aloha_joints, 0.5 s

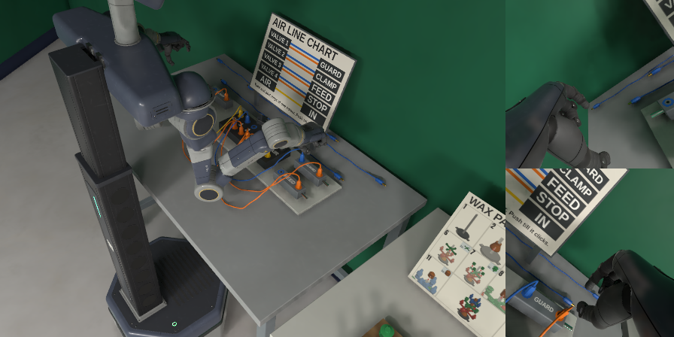R joints -1 12 38 126 27 -89 -35, 445 -316 1022, 34 -3 -94, 94 9 33, 10, tips 16 29 124, 16 65 125, 7 44 74, -10 40 66, -21 39 59. L joints 19 13 40 124 36 -94 -41, 396 408 1024, 35 6 -93, -93 -6 -35, 49, tips 16 -3 124, 15 -90 124, 6 -43 74, -10 -40 66, -22 -39 60. Torso joints 631. Base. Camera -377 -1048 1980, 45 56 -70, 79 -61 1
[0.332, 0.235, 0.691, 2.168, 0.620, -1.638, -0.718, 0.51, 0.016, -0.003, 0.124, 0.015, -0.090, 0.124, 0.006, -0.043, 0.074, -0.010, -0.040, 0.066, -0.022, -0.039, 0.060, -0.026, 0.208, 0.671, 2.201, 0.465, -1.548, -0.603, 0.11, 0.016, 0.029, 0.124, 0.016, 0.065, 0.125, 0.007, 0.044, 0.074, -0.010, 0.040, 0.066, -0.021, 0.039, 0.059, 0.631, 0.000, 0.000, 0.000]

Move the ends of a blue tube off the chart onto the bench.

[0.500, 0.309, 0.760, 1.907, 0.821, -1.539, -1.161, 0.18, 0.017, -0.025, 0.106, 0.018, -0.068, 0.108, 0.006, -0.043, 0.074, -0.010, -0.040, 0.065, -0.021, -0.039, 0.060, 0.077, 0.179, 0.753, 2.099, 0.568, -1.460, -0.789, 0.13, 0.015, 0.027, 0.125, 0.015, 0.066, 0.125, 0.007, 0.044, 0.073, -0.010, 0.040, 0.067, -0.021, 0.039, 0.060, 0.631, 0.000, 0.000, 0.000]
